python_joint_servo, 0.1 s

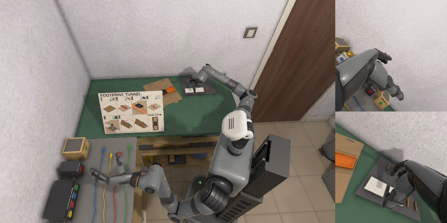R joints -24 74 37 101 -132 83 -121, 437 -603 923, 8 1 -100, 40 -91 2, 35, tips 17 11 112, 27 81 113, 6 44 74, -13 40 66. L joints 23 16 7 138 -6 -69 104, 559 304 1225, 90 -44 5, -43 -90 -5, 96, tips 17 13 122, 29 -106 123, 6 -107 125, -18 -107 121. Torso joints 570. Base. Camera 161 502 2026, 26 -56 -79, -92 -40 -2
right.servo_j([-0.410, 1.292, 0.649, 1.754, -2.307, 1.443, -2.104])
right.gripper.move(0.035)
right.move_thumb(0.017, 0.011, 0.112)
right.move_index(0.027, 0.081, 0.113)
right.move_middle(0.006, 0.044, 0.074)
right.move_ring(-0.013, 0.040, 0.066)
left.servo_j([0.393, 0.276, 0.122, 2.415, -0.109, -1.212, 1.821])
left.gripper.move(0.096)
left.move_thumb(0.017, 0.013, 0.122)
left.move_index(0.029, -0.106, 0.123)
left.move_middle(0.006, -0.107, 0.125)
left.move_ring(-0.018, -0.107, 0.121)
torso.move(0.570)
base.move(0.000, 0.000, 0.000)

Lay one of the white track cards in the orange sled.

right.servo_j([-0.557, 1.193, 0.790, 1.795, -2.330, 1.446, -2.134])
right.move_thumb(0.017, 0.011, 0.111)
left.servo_j([0.391, 0.274, 0.121, 2.414, -0.111, -1.210, 1.822])
